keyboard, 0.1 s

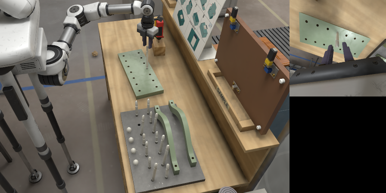R 15 876 1238, 0 100 1, 78 0 -63, 28. Camera 1079, 0 72 69, 100 0 0

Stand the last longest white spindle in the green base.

> d2 r7 s17
